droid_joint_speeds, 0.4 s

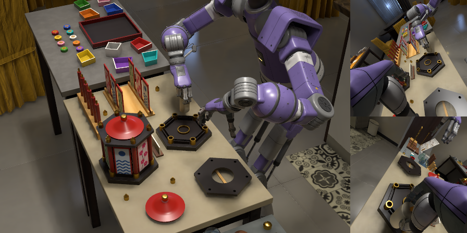R joints 61 36 -50 125 65 -77 -13, 370 -14 75, 0 0 -100, 17 99 0, 32, tips 15 22 124, 23 69 126, 6 69 125, -10 41 58. L joints 50 67 2 100 103 -99 -49, 415 364 223, 1 0 -100, -36 93 0, 96, tips 15 12 123, 21 -106 124, 4 -106 125, -13 -107 122. Torso joints 446. Base. Camera 1036 1502 1270, -30 -73 -61, -92 39 -2

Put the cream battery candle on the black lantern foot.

[0.24, -0.56, -0.20, -0.56, -0.20, -0.01, 0.01, 0.81, 0.000, 0.000, 0.000, 0.000, 0.000, 0.000, 0.000, 0.000, 0.000, 0.000, 0.000, 0.000, 0.00, 0.00, 0.00, 0.01, 0.00, 0.00, 0.00, 0.00, 0.000, 0.000, 0.000, 0.000, 0.000, 0.000, 0.000, 0.000, 0.000, 0.000, 0.000, 0.000, 0.000, 0.000, 0.000, 0.000]
